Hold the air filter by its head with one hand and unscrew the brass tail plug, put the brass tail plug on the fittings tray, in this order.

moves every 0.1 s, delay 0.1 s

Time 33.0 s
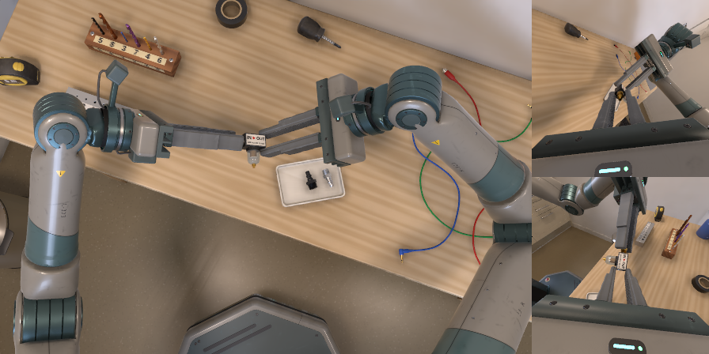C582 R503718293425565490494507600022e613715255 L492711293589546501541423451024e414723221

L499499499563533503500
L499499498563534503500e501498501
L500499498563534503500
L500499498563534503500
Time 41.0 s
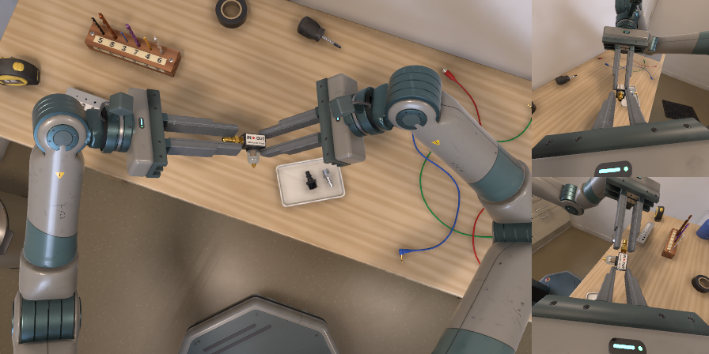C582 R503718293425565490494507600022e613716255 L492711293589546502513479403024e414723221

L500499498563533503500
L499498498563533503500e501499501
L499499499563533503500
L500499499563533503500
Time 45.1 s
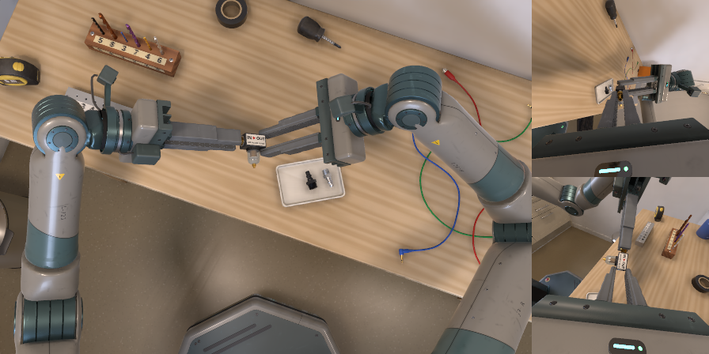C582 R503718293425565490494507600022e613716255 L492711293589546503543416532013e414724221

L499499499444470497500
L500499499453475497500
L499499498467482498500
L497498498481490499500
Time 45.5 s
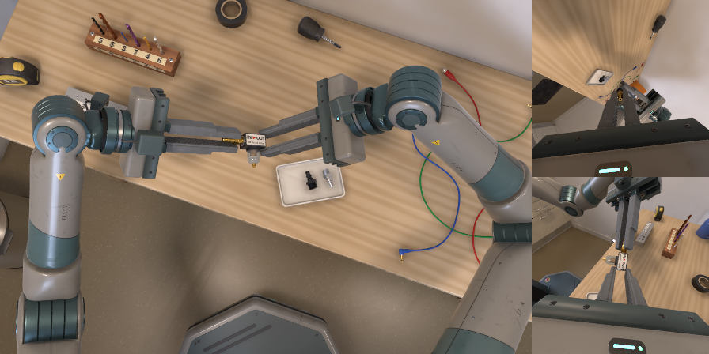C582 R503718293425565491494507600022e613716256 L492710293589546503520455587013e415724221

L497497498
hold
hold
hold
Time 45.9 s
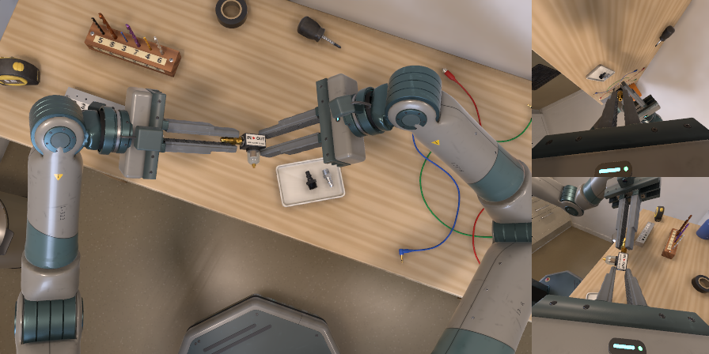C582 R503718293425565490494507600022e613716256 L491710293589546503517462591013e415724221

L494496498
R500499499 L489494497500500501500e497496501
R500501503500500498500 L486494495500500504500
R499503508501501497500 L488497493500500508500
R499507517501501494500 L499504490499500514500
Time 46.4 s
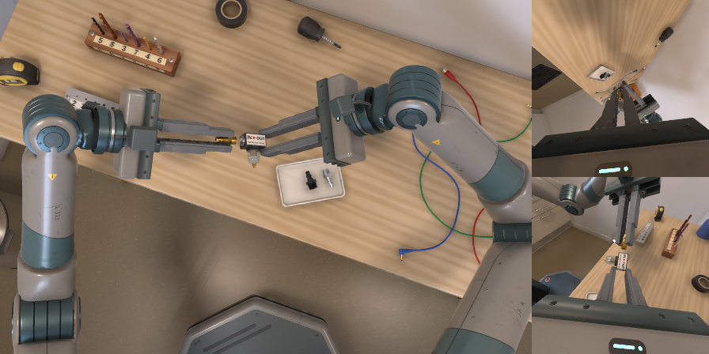C582 R503718294425566490494508600022e612715256 L488709293587548503517463591013e413722221

R499511525502502491500 L510512488498500519500
R499514531502503488500 L518518486498500523500e501478511
R498515534503503487500 L522520486498500524500e501473513
R498515534503503487500 L522522485498500525500e504472514
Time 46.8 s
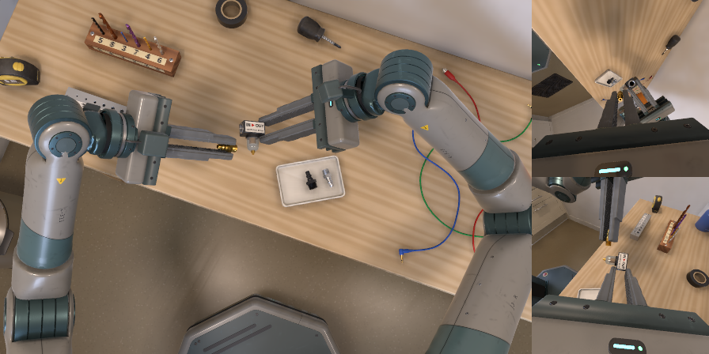C582 R503721301431572492496507600022e608714260 L491712290578563503524467591013e413718223

R497515534503503487500 L522522485498500524500e507469515
R497515533503504487500 L522522486499500524500e510466516
R497515533503504487500 L522521487499500524500e513462517
R497516532503504487500 L523521487499500525500e518458518
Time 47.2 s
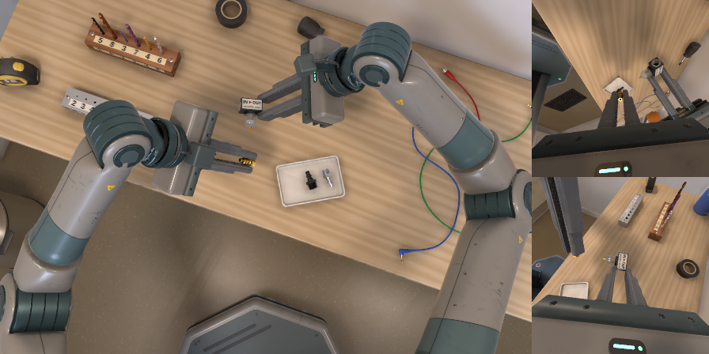C582 R502728314443582496501505600022e597711269 L499721285555584501532478592013e415706229

R497515531503503487500 L523520487498499525500e525454519
R497515530503503487500 L522520487499499525500e528450518
R497514528503503488500 L522520487499499524500e535449517
R497511522503503490500 L522520488499500524500e542451514
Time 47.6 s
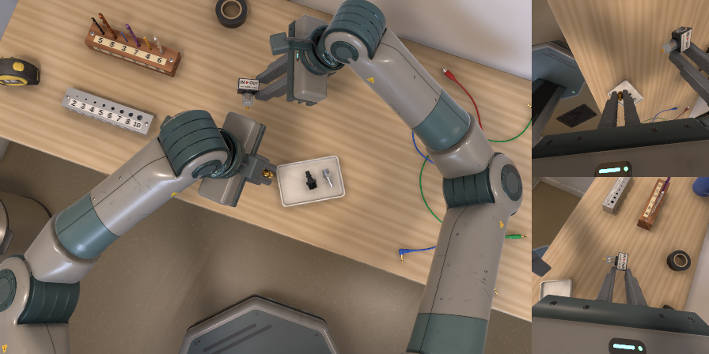C582 R502733323454589499504503600022e590710273 L506727281532595501536487592013e421694234

R498507515502502493500 L521519489499500522500e549456512
R498504508502501496500 L517514491499500518500e545466508
R499500504501501498500 L512509493500499514500e535475504
L506504495e521485502
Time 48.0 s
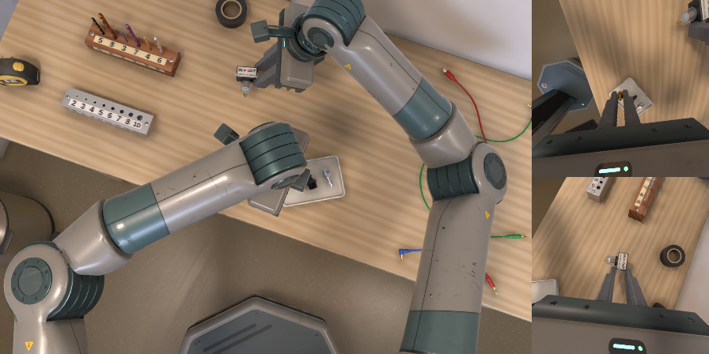C582 R501736330463593502507500600022e584708277 L514734278505600499538499592013e437678237

hold
R499499498 L500500498500500501500
hold
hold
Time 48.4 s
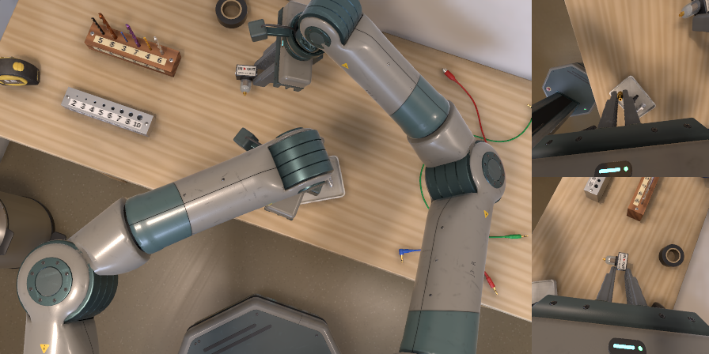C582 R501736330463593503507500600022e584708277 L514735277500600500538500593013e439676238

hold
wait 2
L500499499
L501499499
hold
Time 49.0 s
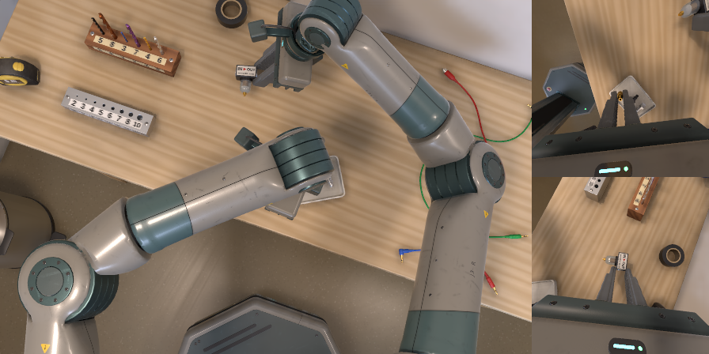C582 R501736330463593503507500600022e584708277 L515735277500600500538500593013e440676238

hold
hold
hold
R500503499 L500504498
R500508499 L502509498
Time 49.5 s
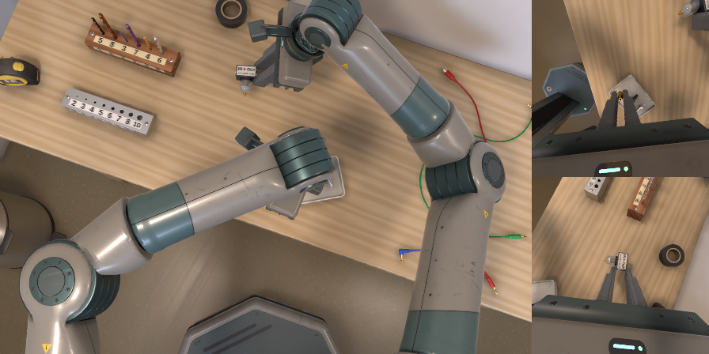C582 R501736330463593503507500600022e584708277 L515735277500600500538500593013e440676238

R500514499 L503515498
R500518499 L503518498
R500517499 L502517498
R500514499 L500513498
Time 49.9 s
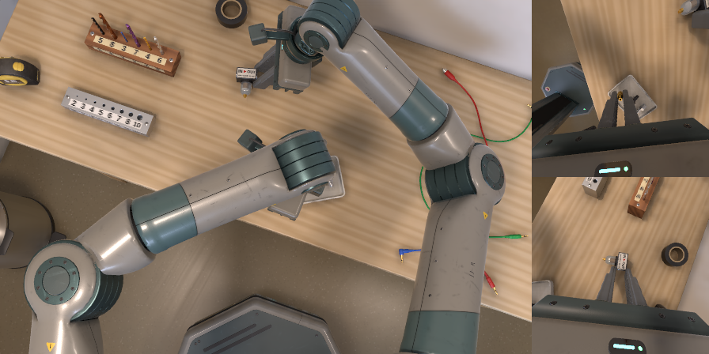C582 R501740330463593502507500600022e584710276 L516739277500600500538500593013e441678237

R499509498 L500508499
R499505498
hold
hold
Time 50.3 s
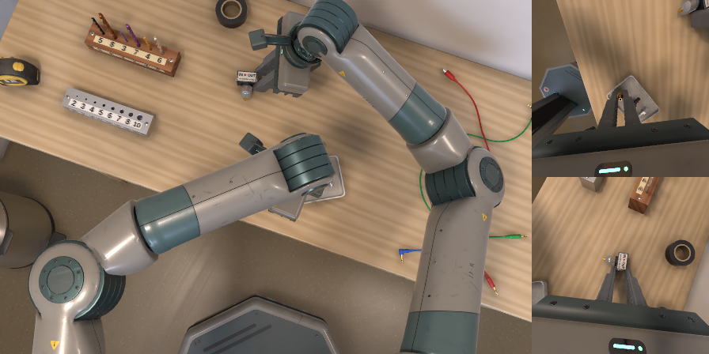C582 R501745330463593503507500600022e585712275 L516743277500600500538500593013e441680237

hold
R500499499501500500519 L500500498500500500511
hold
hold
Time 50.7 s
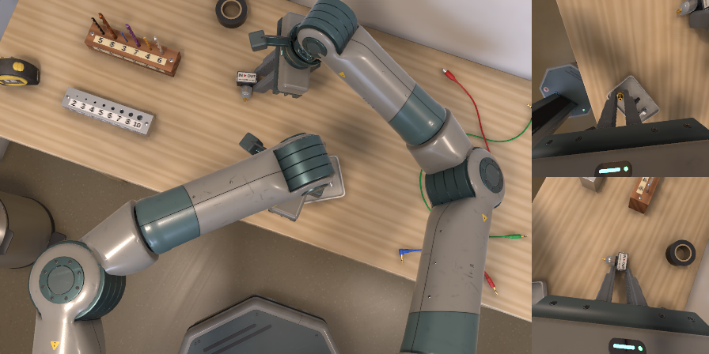C582 R501745330463593503507500600041e585712275 L516743277500600500538500593024e441680237

R499499499500500500500 L499499499
R500498499 L499498499
R502494499 L499494499
R505487498 L499487499
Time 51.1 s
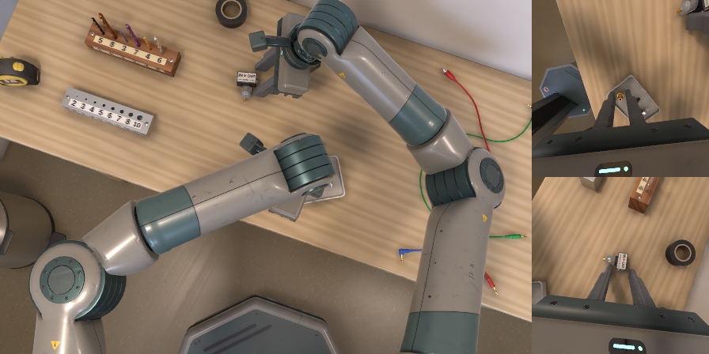C582 R501745330463593503507500600041e585712275 L516743277500600500538500593024e441680237

R508474498 L500474498
R509461498 L500461498
R506448498e500485505 L500447498e501460501
R504442498e498466512 L499441498e503454498
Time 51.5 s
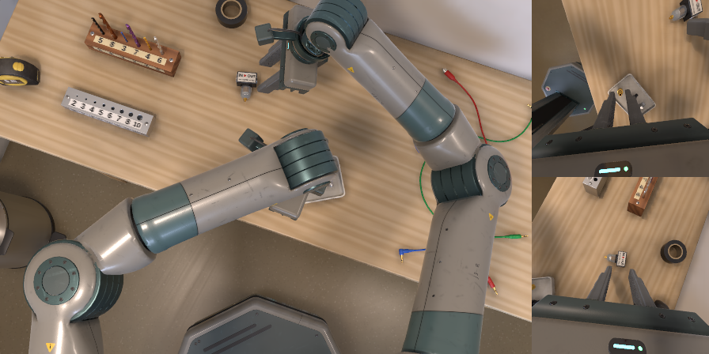C582 R504734330463593503508499600041e586707276 L516733277500600500538500593024e441673238

R501448498e497466512 L499447499e504459498
R500459499e498470510 L499459498e503468498
R500476499 L500476498e504479498
hold
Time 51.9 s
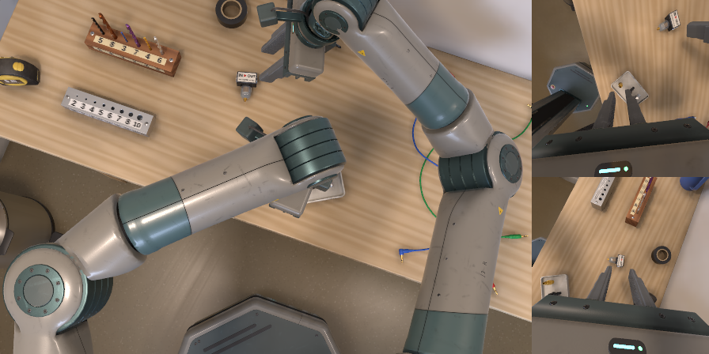C582 R504721330463593503507500600041e586699279 L516719277500600500538500593024e441663237

hold
hold
hold
hold
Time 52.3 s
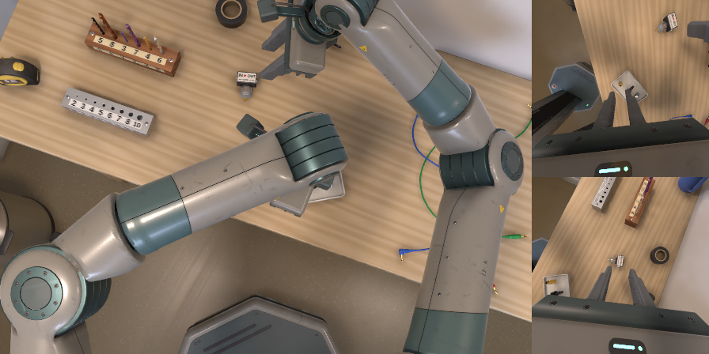C582 R504720330463593503507500600041e586697279 L516717277500600500538500593024e442660237

hold
L499499499
hold
hold
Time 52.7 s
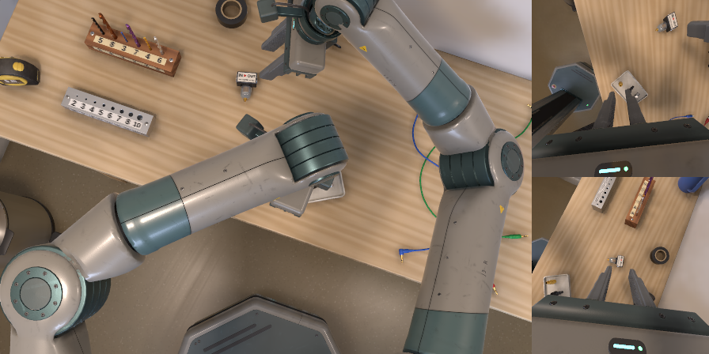C582 R504719330463593503507500600041e586697279 L516717277500600500538500593024e442660237

hold
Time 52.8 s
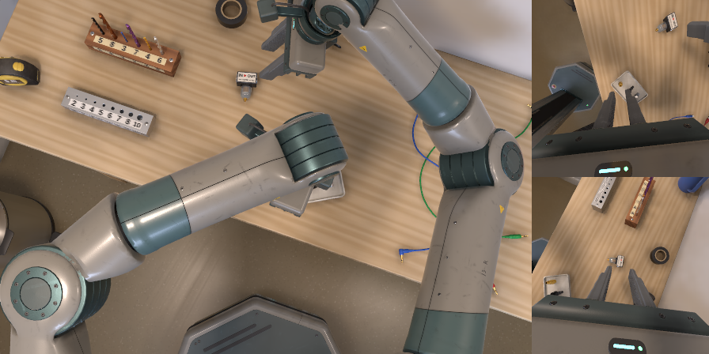C582 R504719330463593503507500600041e586697279 L516717277500600500538500593024e442660237

L499498498
done
